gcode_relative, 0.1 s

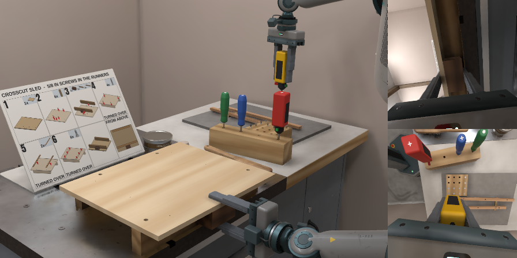R 330 -680 230, 0 2 -100, 75 -67 -1, 43. L 464 -29 42, 85 -53 0, 0 0 -100, 60. Base. Camera 310 1064 624, 18 -93 -32, -98 -19 1

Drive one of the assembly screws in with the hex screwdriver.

T1 G91 G1 X-0.9 Y-6.0 Z-6.4 A-0.2 B-0.2 C2.8 S33.6
T2 G91 G1 X0.0 Y0.0 Z0.0 A0.0 B0.0 C0.0 S20.1
